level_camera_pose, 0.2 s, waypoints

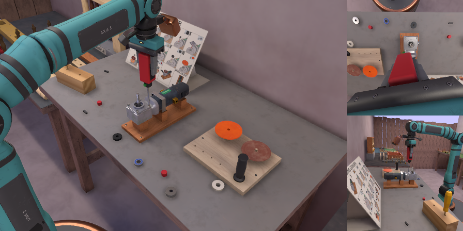R -86 534 911, 0 100 0, -83 -1 56, 42. Base. Camera 810, 0 63 78, 100 0 0
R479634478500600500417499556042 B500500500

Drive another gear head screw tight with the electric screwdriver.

R479634478500600500418500558031
